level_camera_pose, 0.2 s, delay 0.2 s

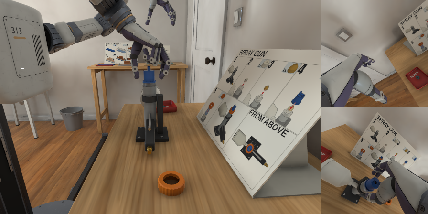R -33 77 548, 0 100 0, 100 0 4, 56, tips 15 11 125, 24 82 126, 7 82 126, -10 41 58, -22 40 52. L 0 -102 926, 0 100 0, -100 0 -4, 96, tips 15 12 123, 21 -106 124, 4 -106 125, -13 -107 122, -28 -104 102. Camera 276, 0 31 95, 100 1 0
R492519387500600500600500504056t500500500i500500500m500500500r500500500l500500500 L500474482500600500400500496096t500500500i500500500m500500500r500500500l500500500

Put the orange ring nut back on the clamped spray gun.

R492519387500600500600500504067t500495500i500506500m500506500r500500505l501499506
